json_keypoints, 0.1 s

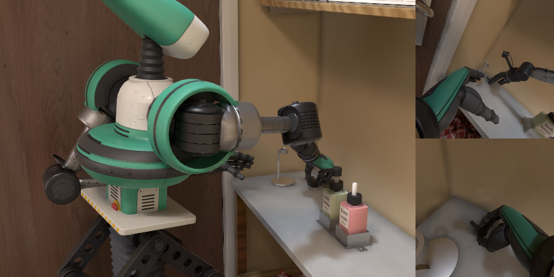R 648 90 19, 7 34 -94, 98 -22 0, 18, tips 15 27 124, 24 60 126, 7 61 125, -10 41 61, -21 40 55. L 394 127 107, 66 -69 -30, -75 -65 -14, 96, tips 15 12 123, 21 -106 124, 4 -106 125, -13 -107 122, -28 -104 102. Base. Camera -474 -1121 652, 49 83 -28, 86 -51 -3
{"right": {"points": [639.2, 49.7, 131.6, 629.3, 94.3, 19.0, 666.8, 85.9, 18.9], "thumb": [15.1, 27.2, 124.0], "index": [24.1, 60.3, 125.6], "middle": [6.6, 61.1, 125.0], "ring": [-9.9, 40.5, 60.9], "little": [-20.8, 39.7, 54.8]}, "left": {"points": [315.2, 210.2, 142.2, 350.7, 89.5, 98.4, 437.4, 164.8, 114.7], "thumb": [15.0, 12.0, 123.1], "index": [21.1, -105.7, 124.2], "middle": [4.0, -106.2, 125.3], "ring": [-12.5, -106.9, 121.5], "little": [-28.1, -104.4, 102.2]}, "base": [0.0, 0.0, 0.000]}

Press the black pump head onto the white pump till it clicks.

{"right": {"points": [639.2, 49.7, 131.6, 636.4, 92.7, 19.0, 659.6, 87.5, 19.0], "thumb": [15.6, 34.7, 122.5], "index": [23.6, 55.8, 124.1], "middle": [6.1, 57.5, 123.5], "ring": [-9.9, 40.5, 60.1], "little": [-20.3, 39.9, 54.4]}, "left": {"index": [21.1, -105.6, 124.2]}, "base": [-0.1, 0.0, 0.000]}
